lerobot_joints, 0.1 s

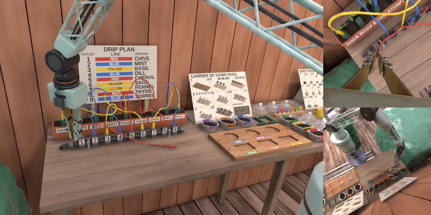R joints 51 59 80 -15 35 96, 599 -774 97, -5 -19 -98, -72 69 -10, 11. Torso joints 266. Base. Camera 593 164 602, -35 -85 -38, -93 36 6
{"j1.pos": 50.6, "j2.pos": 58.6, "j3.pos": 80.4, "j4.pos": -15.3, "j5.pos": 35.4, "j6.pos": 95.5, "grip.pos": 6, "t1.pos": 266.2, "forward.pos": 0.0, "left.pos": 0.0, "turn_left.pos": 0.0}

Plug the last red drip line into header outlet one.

{"j1.pos": 47.7, "j2.pos": 58.0, "j3.pos": 83.1, "j4.pos": -32.3, "j5.pos": 34.4, "j6.pos": 106.6, "grip.pos": 0, "t1.pos": 266.2, "forward.pos": 0.0, "left.pos": -0.1, "turn_left.pos": 0.0}
